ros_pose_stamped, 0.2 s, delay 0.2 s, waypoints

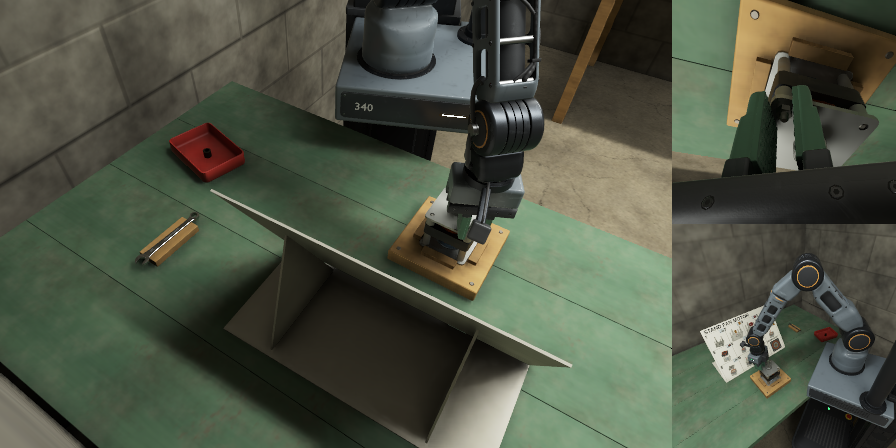R 443 151 911, 1 0 -100, 4 -100 0, 16. Base. Camera 967 16 1465, -66 -10 -74, -16 99 1
pose: {position: {x: 0.4428, y: 0.1506, z: 0.9115}, orientation: {x: 1.000, y: 0.022, z: 0.003, w: 0.001}}
gripper: {position: 0.0159}
base: {forward: 0.0000, left: 0.0000, turn_left: 0.000}

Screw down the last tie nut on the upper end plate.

pose: {position: {x: 0.4430, y: 0.1499, z: 0.9116}, orientation: {x: 0.998, y: 0.068, z: 0.004, w: 0.000}}
gripper: {position: 0.0000}
